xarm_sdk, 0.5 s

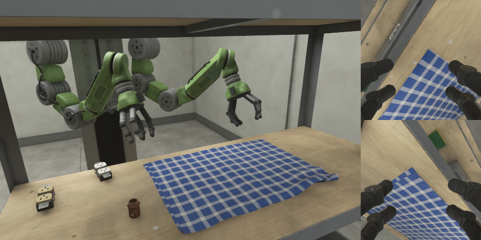R 476 73 1031, 44 16 -88, -76 60 -27, 65, tips 19 -40 146, 18 40 146, -18 40 147, -18 -40 147. L 477 489 1025, 43 16 -89, 71 54 45, 65, tips 18 40 147, 18 -41 146, -18 -40 146, -18 40 146. Camera 1174 -61 1298, -89 34 -30, 37 93 -4
right.set_servo_cartesian([476.2, 72.5, 1030.7, -163.2, 22.6, -121.6])
right.set_gripper_position(437)
right.move_thumb(18.7, -40.4, 146.5)
right.move_index(18.4, 40.5, 146.3)
right.move_middle(-18.4, 40.4, 146.5)
right.move_ring(-18.4, -40.5, 146.5)
left.set_servo_cartesian([476.9, 489.0, 1025.5, 153.2, 6.8, 123.6])
left.set_gripper_position(438)
left.move_thumb(18.1, 40.3, 146.7)
left.move_index(18.4, -40.6, 146.3)
left.move_middle(-18.4, -40.5, 146.5)
left.move_ring(-18.4, 40.4, 146.4)

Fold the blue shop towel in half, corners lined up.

right.set_servo_cartesian([454.4, 71.6, 1039.3, -164.2, 21.8, -122.7])
right.set_gripper_position(507)
right.move_thumb(18.7, -46.3, 146.5)
right.move_index(18.4, 46.2, 146.4)
right.move_middle(-18.4, 46.1, 146.6)
right.move_ring(-18.4, -46.2, 146.5)
left.set_servo_cartesian([454.2, 485.6, 1033.8, 154.5, 7.0, 124.9])
left.set_gripper_position(505)
left.move_thumb(18.1, 46.2, 146.7)
left.move_index(18.4, -45.8, 146.4)
left.move_middle(-18.4, -46.2, 146.5)
left.move_ring(-18.4, 46.1, 146.4)
